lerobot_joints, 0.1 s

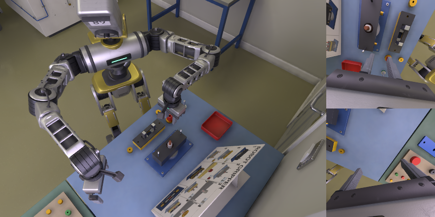R joints 112 23 -116 47 -64 92 -44, 590 -244 193, 0 0 -100, 90 -44 0, 110. L joints 98 31 -84 97 -81 100 -2, 438 104 168, -1 0 -100, -93 -36 1, 36. Torso joints 371. Base. Camera 887 -154 965, -52 26 -81, 44 90 0
{"right_j1.pos": 112.1, "right_j2.pos": 23.4, "right_j3.pos": -116.0, "right_j4.pos": 47.0, "right_j5.pos": -63.8, "right_j6.pos": 91.9, "right_j7.pos": -44.2, "right_grip.pos": 100, "left_j1.pos": 98.4, "left_j2.pos": 30.8, "left_j3.pos": -83.7, "left_j4.pos": 97.0, "left_j5.pos": -81.0, "left_j6.pos": 99.9, "left_j7.pos": -1.8, "left_grip.pos": 32, "t1.pos": 371.0, "forward.pos": 0.0, "left.pos": 0.0, "turn_left.pos": 0.0}

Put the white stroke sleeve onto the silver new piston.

{"right_j1.pos": 112.1, "right_j2.pos": 23.4, "right_j3.pos": -116.0, "right_j4.pos": 47.0, "right_j5.pos": -63.8, "right_j6.pos": 92.0, "right_j7.pos": -44.2, "right_grip.pos": 100, "left_j1.pos": 98.0, "left_j2.pos": 22.2, "left_j3.pos": -84.7, "left_j4.pos": 82.0, "left_j5.pos": -83.6, "left_j6.pos": 99.4, "left_j7.pos": -8.5, "left_grip.pos": 32, "t1.pos": 371.1, "forward.pos": -0.2, "left.pos": 0.0, "turn_left.pos": 0.0}
